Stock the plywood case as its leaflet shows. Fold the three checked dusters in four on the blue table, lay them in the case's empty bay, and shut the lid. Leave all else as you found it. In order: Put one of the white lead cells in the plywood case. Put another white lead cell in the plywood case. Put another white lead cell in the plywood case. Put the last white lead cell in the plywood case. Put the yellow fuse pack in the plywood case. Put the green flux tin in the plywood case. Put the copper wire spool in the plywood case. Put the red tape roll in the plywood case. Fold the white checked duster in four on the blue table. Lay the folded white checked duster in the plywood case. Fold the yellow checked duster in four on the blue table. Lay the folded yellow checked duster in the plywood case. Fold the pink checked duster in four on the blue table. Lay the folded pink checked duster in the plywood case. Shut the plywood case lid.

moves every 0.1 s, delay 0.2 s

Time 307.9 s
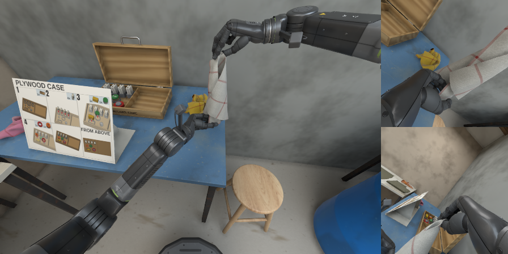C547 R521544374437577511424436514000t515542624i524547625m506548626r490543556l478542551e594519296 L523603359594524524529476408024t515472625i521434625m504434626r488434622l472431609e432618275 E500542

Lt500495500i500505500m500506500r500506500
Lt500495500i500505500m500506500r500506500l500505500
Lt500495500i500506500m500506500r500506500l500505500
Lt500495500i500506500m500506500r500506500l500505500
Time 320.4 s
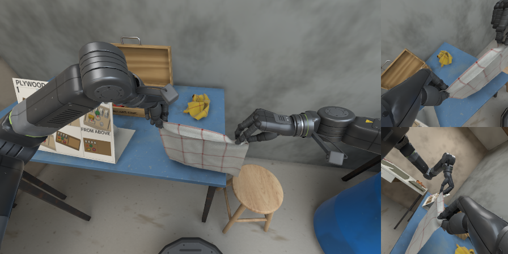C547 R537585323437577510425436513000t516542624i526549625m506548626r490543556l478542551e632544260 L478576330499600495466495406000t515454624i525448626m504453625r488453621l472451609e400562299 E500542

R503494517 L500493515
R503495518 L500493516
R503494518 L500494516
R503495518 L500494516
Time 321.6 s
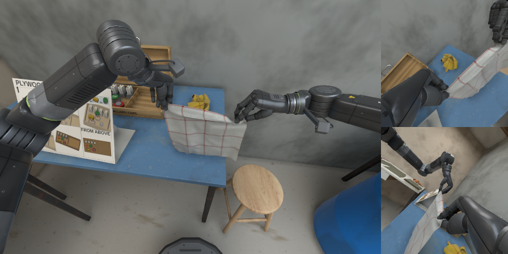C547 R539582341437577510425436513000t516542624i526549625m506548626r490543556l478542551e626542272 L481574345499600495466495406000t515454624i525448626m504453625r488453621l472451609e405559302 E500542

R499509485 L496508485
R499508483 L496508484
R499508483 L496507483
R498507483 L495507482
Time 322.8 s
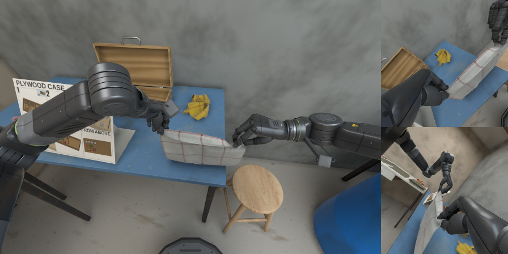C546 R537593324437577511425436514000t516542624i526549625m506548626r490543556l478542551e631547262 L478584328499600495466495406000t515454624i525448626m504453625r488453621l472451609e398566297 E500542

L498499499
hold
hold
hold
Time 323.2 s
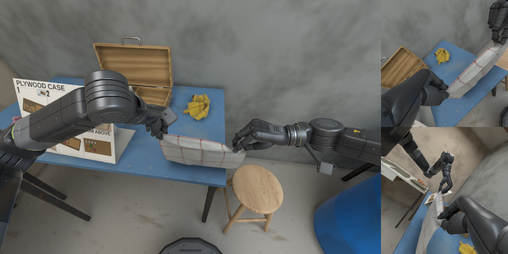C546 R537594321437577511425436513000t516542624i526549625m506548626r490543556l478542551e632547261 L478585325499600495466495406000t515454624i525448626m504453625r488453621l472451609e397567296 E500542

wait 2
R501505496 L498505496
R501512492 L498513493
R500517489 L498518491
R500517490 L498517492
R500517490 L498517492
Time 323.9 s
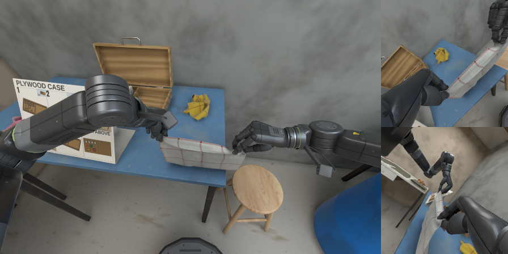C546 R537596320437577510425436513000t516542624i526549625m506548626r490543556l478542551e632548260 L478588324499600495466495406000t515454624i525448626m504453625r488453621l472451609e397569295 E500542

R501517491 L498518492e495507494
R501518491 L499518493
R501518491 L499518494
R501517491e500503500 L499518494
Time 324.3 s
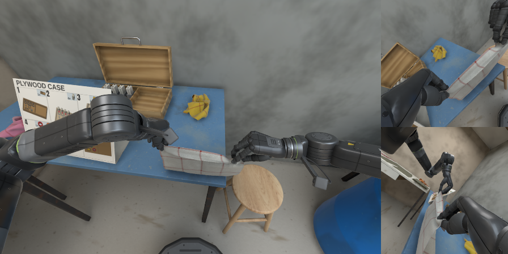C546 R536603316437577510425436513000t516542624i526549625m506548626r490543556l478542551e633551259 L478595321499600495466495406000t515454624i525448626m504453625r488453621l472451609e395572293 E500542

R501516492 L499518494
R501510495 L499512496
hold
hold
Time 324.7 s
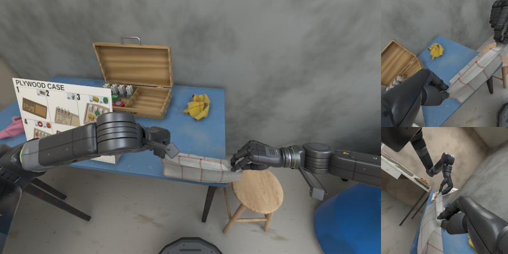C547 R537610313437577511425436513000t516542624i526549625m506548626r490543556l478542551e633553259 L478602319499600495466495406000t515454624i525448626m504453625r488453621l472451609e394576291 E500542

hold
hold
hold
hold
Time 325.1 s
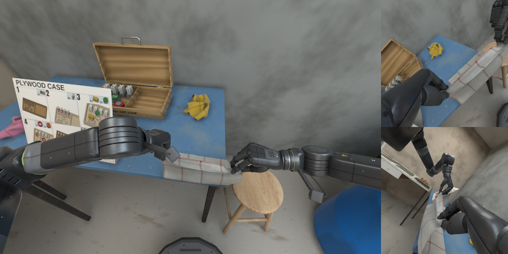C547 R537611312437577511425436513000t516542624i526549625m506548626r490543556l478542551e633553259 L478604318499600495466495406000t515454624i525448626m504453625r488453621l472451609e394577290 E500542

hold
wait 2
R501505502 L499505505498499501500
R502510505 L501512509497498501500
R503513506 L502516512496497502500
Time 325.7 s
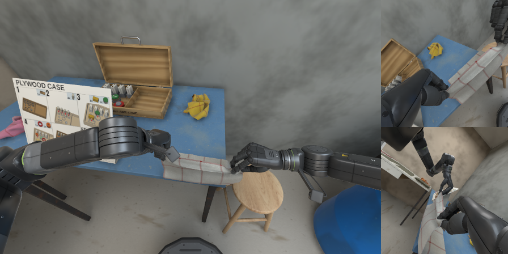C547 R537611312437577511424436513000t516542624i526549625m506548626r490543556l478542551e633553259 L478604318499600495466495406000t515454624i525448626m504453625r488453621l472451609e394577290 E500542

R504513506 L502516513496497502500
R503513506 L502516513495497502500
R503512506 L502516512495497501500
R503511506 L502515512496497501500
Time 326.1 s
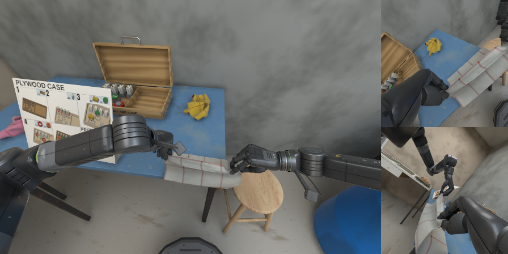C547 R538616315437577510424436513000t516542624i526549625m506548626r490543556l478542551e632555261 L479610323497599489470489405000t515454624i525448626m504453625r488453621l472451609e397579292 E500542

R503511506 L502516512496497501500
R503511506 L502516512495497502500
R503511506 L502516512495496502500
R503512506 L502515512495496501500
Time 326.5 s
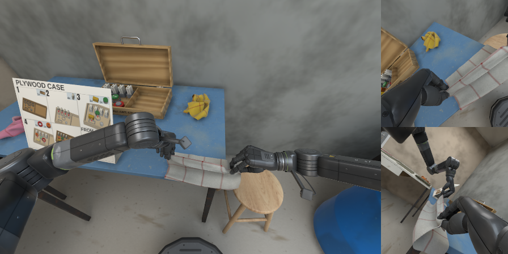C547 R539621317437577511424436513000t516542624i526548625m506548626r490543556l478542551e630557264 L481617327496598482474482405000t516454624i525448626m504453625r488453621l472451609e400581293 E500542

R503511506 L502516512496496501500
R503511506 L502516512496497501500
R503511506 L502516512496497501500
R503512505 L501516512496497501500e509502504
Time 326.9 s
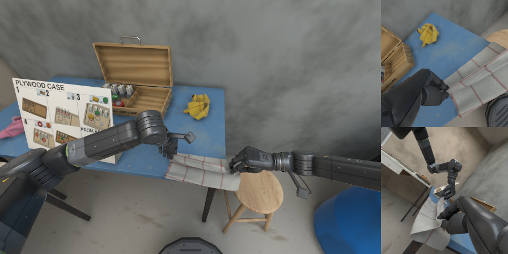C547 R540626319437577510424436513000t516542624i526548625m506548626r490543556l478542551e629560267 L482623331495597475479475406000t515454623i525448626m504453625r488453621l472451609e404584294 E500542

R502511505 L501516510497497501500e508502503
R501507503 L500510507498498501500
hold
hold
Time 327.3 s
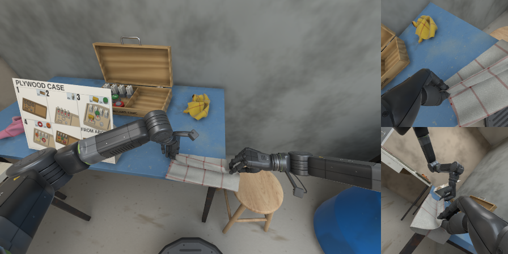C547 R541631322437577510425436513000t516542624i526548625m506548626r490543556l478542551e627562269 L483630335495595470483469406000t516454623i525448626m504453625r488453621l472451609e408585296 E500542

hold
hold
R500498499 L497496497
R499497498 L495493494
R498497497 L494493493
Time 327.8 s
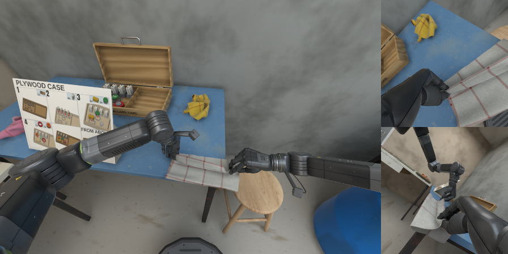C547 R541631322437577511424436513000t516542624i526548625m506548626r490543556l478542551e627563270 L483630336495595469483469407000t516454623i525448626m504453625r488453621l472451609e409585296 E500542

R497498497 L494496493
R497500497 L495501494
R498501498 L495505495
L496504497
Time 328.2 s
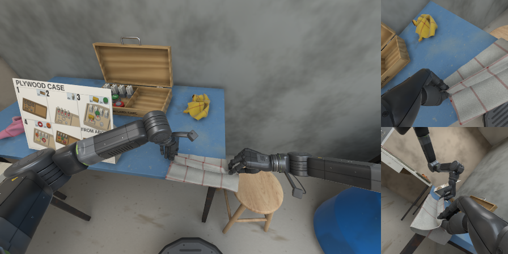C547 R540631321437577511424436513000t516542624i526548625m506548626r490543556l478542551e627562269 L482629333495595469483469406000t516454623i525448626m504453625r488453621l472451609e407585295 E500542

hold
R500499499
hold
hold
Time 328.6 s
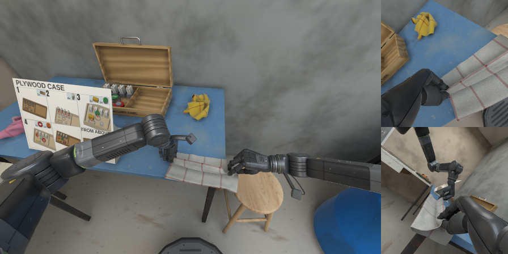C547 R539631321437577511424436513000t516542624i526548625m506548626r490543556l478542551e627563269 L481630332495595469483469406000t516454623i525448626m504453625r488453621l472451609e406586294 E500542

hold
R500499499500500500500t502525488i494488494m499489492r500500501l500500501 Lt502478489i494516493m501506496r500498500l500499500
Rt501510495i497499499m500500497r500500503 Lt501494496i496506497m500496499r500492501l499494501
Rt500492499i499511501m501514500r500498507l501499504 Lt500513501i499491500m500487500r499481502l500484501
Rt499485501i499515501m500515500r500498508l501498505 Lt501518501i501488499m500484501r500486500l501484500
Rt498482501i499516500m500516500 Lt500521501i500485499m500486500l501489499
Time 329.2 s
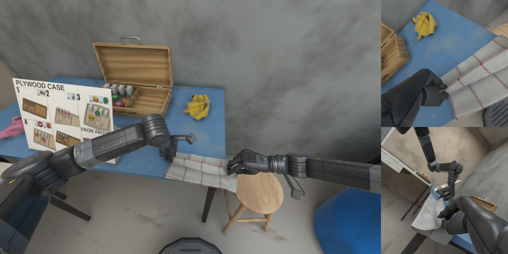C547 R539631321437577511425436513000t516543623i525553626m506551625r490543558l478542552e627563269 L481630332495595469483469406000t515454623i521444627m504451625r487448622l471446610e406586294 E500542

Rt499490501i499508499m500507500r500499503 L500499499t500511501i500493499m500491500r500495499l501494499
Rt500497500i499501499l500500502 Lt500503500i500500499m500496500
Rt500501500r500500501 Ll500499500
Rm500499500r500500501l500500502
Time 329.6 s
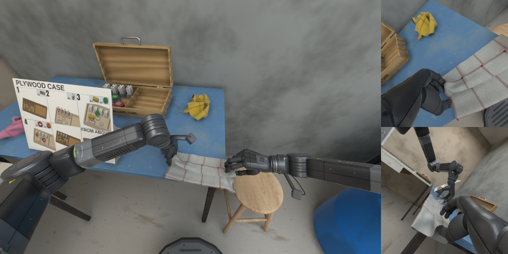C547 R540631321437577511424436513026t515526624i524568626m506567625r490540565l478540557e627563269 L481630332494595469483469406027t515474624i521432625m504434625r487434622l473432609e406586294 E500542

hold
hold
Rl501499501
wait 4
R498498500
hold
hold
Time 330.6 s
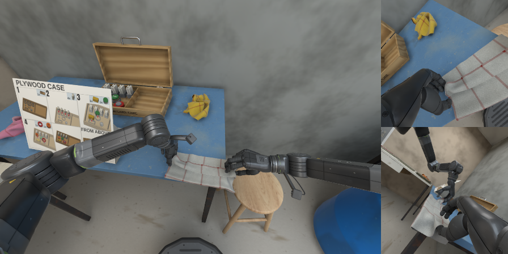C547 R540631321437577511424436513024t515527624i523566626m506566625r490540566l479539560e627563269 L481630332495595469483469406025t515473624i521434625m504433625r487433622l472431609e406586294 E500542

hold
R506499498 L493496501
R513500497 L486492503
R518500496 L482488504
R519501496 L481485504
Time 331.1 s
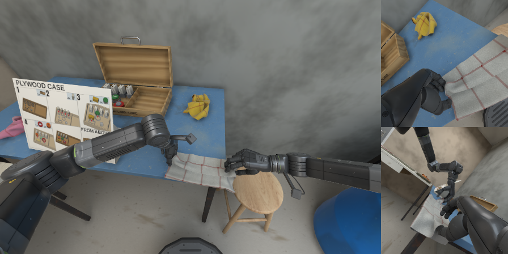C547 R540631321437577510425436513024t515527624i523566626m506566625r490540566l479539560e627563269 L480630332494595469483469406025t515473624i521434625m504433625r487433622l472431609e405586294 E500542

R520501496501500502500 L480479504502501499500
R522502495501500505500 L478472504504502499500
R523502494501499507500 L477466503506504499500
R524503494502499508500e500504498 L476461502507505499500
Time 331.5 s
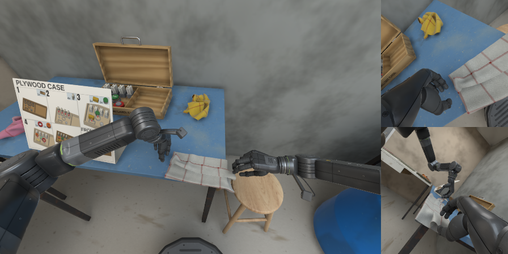C547 R548632320436576511425435513024t515527624i523566626m506566625r490540566l479539560e629562265 L473624334495595470483470406025t515473624i521434625m504433625r487433622l472431609e400582292 E500542

R523503494502498509500e499506500 L476457502508506498500
R522504494502498510500e498509501 L476456501509507497500
R523504494501498511500 L475455501510508497500
R522503495501499511500 L477457501509508497500e477478483
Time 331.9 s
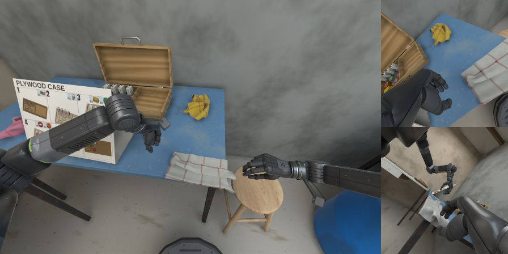C546 R557633318428568512432427511024t515527624i523566626m506566625r490540566l479539560e630564264 L464610336495598480476479405025t515473624i521434625m504433625r487433622l472431609e391576288 E500542

R514502496501499508500 L485471500506506498500
L494487500
L499499499
hold
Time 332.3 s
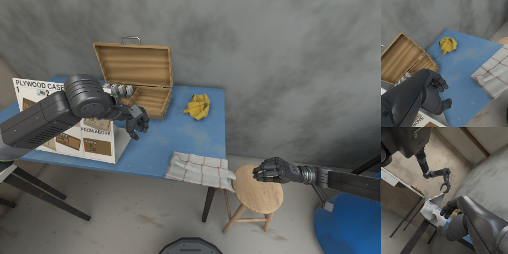C546 R565634316419558511443418508024t515527624i523566626m506566625r490540566l479539560e628569265 L456594337497600492466492406025t515473624i521434625m504433625r487433622l472431609e383568282 E500542

hold
hold
R496500500t500502500i500497500m500498500 L508507502496494500500t500498500i500501500m500502500r500502500l500501500
R492501500500500501500t501504499i500497499 L517514505492488500500t500497500i499500500m500501500
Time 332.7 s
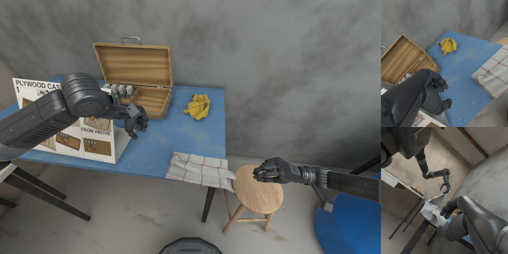C547 R565634316419557511444418508024t515527624i523566626m506566625r490540566l479539560e628569265 L456594337497600492466492406025t515473624i521434625m504433625r487433622l472431609e382568282 E500542

R490501501500500502500t501512497i499494498m500495498r500500498l500501498 L523519507489485501500t501490498i500504499m500503499l500501500
R490501501500500503500t500501500i500499500m500499500r500500499l500501500 L522519508489485501500t500499500i500499500m500501500
R490501501t500506499i500497500m500497499r500500498l500500499 L522518507489485501500t500495499i500502500m500502500
R490501500501500502500t500495502i501502501m500501501r500500501l500499501 L521518507489485500500t499504501i500499501m500500501
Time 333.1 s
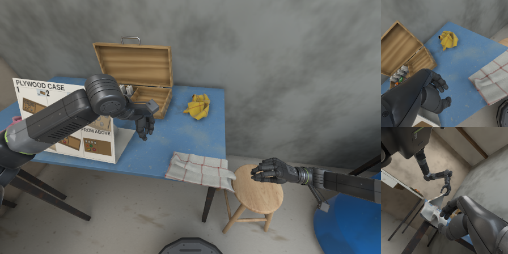C547 R562635316418556511445417508012t516535623i523561624m506562624r490540565l479540559e628570265 L463600339499598481480481404017t516467623i521436624m504435625r487435622l472432609e389570288 E500542

R490500500501500502500t500496501 L521518507489485500500i500500501
R490500499501500502500 L521519506489485500500m500499500
R490500500500500502500 L521519505490486501500
R489500500500500502500 L520518505490486501500
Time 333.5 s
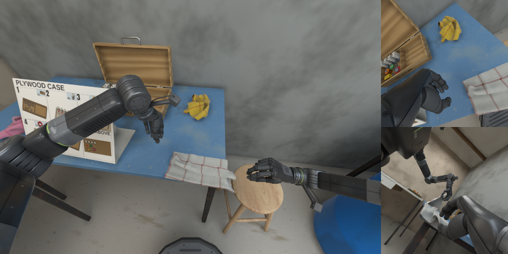C547 R558635317416553511448415507017t515531624i524563625m506563625r490540566l478539559e626572267 L472607341504594466500466406020t515470624i521435626m504436626r487435622l472432609e401573297 E500542

R489500501500500502500 L518518504490486500500t500501500
R487500500 L515518502491487500500
R486500501501500501500 L511518498495492500500
R485500501 L508517495
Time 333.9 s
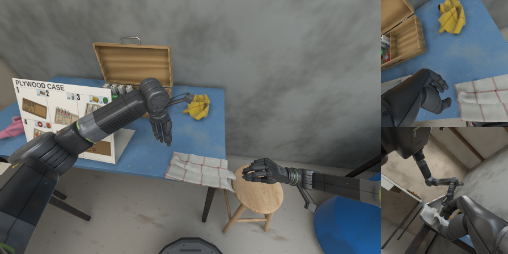C547 R554636317414551511450414507018t515530624i524563625m506563625r490540566l478539560e625574268 L480615343511588454518452414021t515471624i521435626m504435625r487435622l472432609e412577301 E500542

R485499501 L505516492
R484498501 L503516490
R483498501 L501516490500500500500
R483499502 L501516490
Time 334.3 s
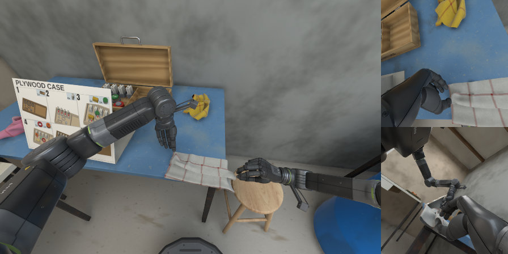C547 R549636318414550512450413507018t515530624i524563625m506563625r490540566l478539560e623575270 L483622341513587452522450416021t515471624i521435626m504435625r487435622l472432609e416581302 E500542

R484499502 L502516490e498506496
R485499501 L502515490
R489499500 L501510493
hold
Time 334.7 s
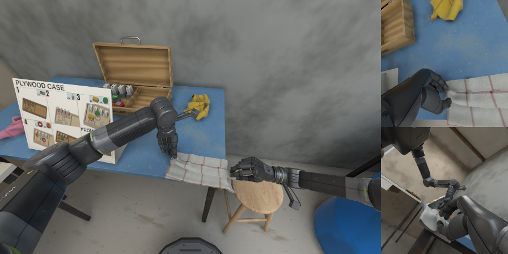C547 R542636319414550512451413507018t515530624i524563625m506563625r490540566l478539560e622576272 L484629337513587452522450416021t515471624i521435626m504435625r487435622l472432609e415584300 E500542

hold
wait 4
Rt500505500i500495500m500496500 Lt500496500i500506500m500505500r500505500l500505500
hold
Rt500505500i500494500m500495500 Lt500496500i500507500m500505500r500505500l500505500
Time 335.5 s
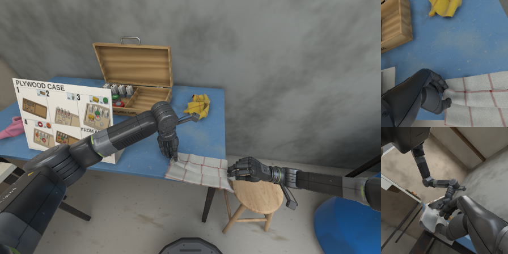C547 R541636319414550512450413507018t515530624i524563625m506563625r490540566l478539560e621577272 L484631336513587452523450416021t515471624i521435626m504435625r487435622l472432609e415585299 E500542

Rt500504500i500494500m500495500 Lt500496500i500506500m500505500r500505500l500505500
Rt500504500i500494500m500495500 Lt500496500i500507499m500505500r500505500l500505500
Rt500504500i500494500m500495500 Lt500496500i500507499m500505500r500506500l500505500
Rt500504500i500494499m500495500 Lt500496500i500506500m500505500r500506500l501505500
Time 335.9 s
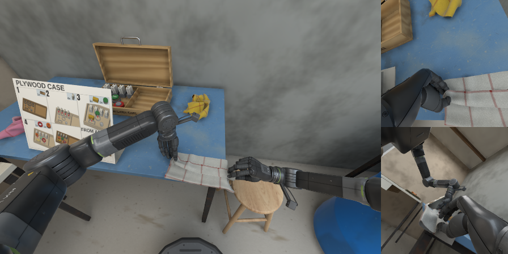C547 R541636319414550512450413507006t515536624i524556626m506557625r490540566l478539560e621577272 L484631336513587452523450416009t515466624i521443626m504441625r487441622l472439609e415585299 E500542

Rt500504500i499494498m500495500 Lt500496500i500504500m500505500r501506500l501505500
Rt500505500m500494500 Lt500496500i500505499m500506500r501506500l500505500
Rt500507499m500494499 Lt500495500m500506500l500505500
Ri499499500m499496498 Lt500494500l500504500
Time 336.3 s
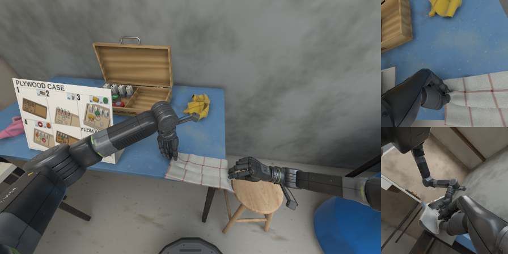C547 R541636319414550512450413507000t515539625i524550625m506552626r490540566l478539560e621577272 L484631336513587452523450416000t515462625i521449626m504448626r487449622l473446609e415585299 E500542

Rt501515495i498494498m499492495r500500498l501501498 Lt501492499
Rt502522491i497490496m498489493r500500497 Lt501489497i499505498m501504498
Rt503524490i497489496m499488493r500500497l501500497 Lt502482493i499510496m501506496
Rr500500497l500500497 Lt503476490i498514495m501507496
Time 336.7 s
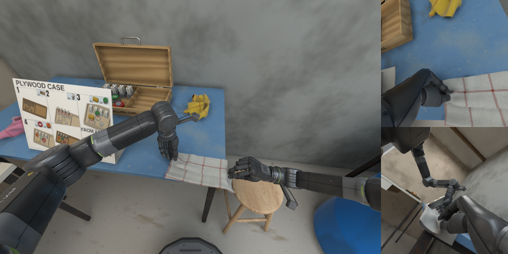C547 R541636319414550512450413507000t515540625i524550625m507551627r490540566l479539559e621577272 L484631336513587452523450416000t514461626i521450626m504452627r488453622l472451609e415585299 E500542

Ri496490496r500500497
Rt501523491m496488494r500500497l500501498
Rr500500497l501501498
Rl500501498 Lm500507496
